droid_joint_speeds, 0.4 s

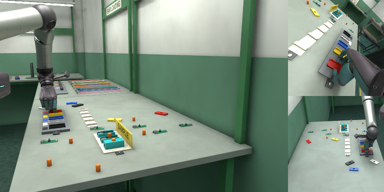R joints -64 75 42 73 124 -88 4, 152 468 7, 4 5 -100, 43 -90 -3, 13, tips 17 27 107, 18 65 108, 6 45 63, -10 43 56, -22 42 51. Torso joints 745. Base. Camera 644 -627 302, -5 98 -19, 100 5 -1

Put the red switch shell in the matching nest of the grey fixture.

[0.01, -0.02, 0.01, 0.01, 0.01, -0.01, -0.01, 0.83, -0.001, -0.021, 0.008, -0.006, 0.030, 0.009, 0.000, 0.000, 0.000, 0.000, 0.000, 0.000, 0.000, 0.000, 0.000, 0.000, 0.000, 0.000, 0.000]
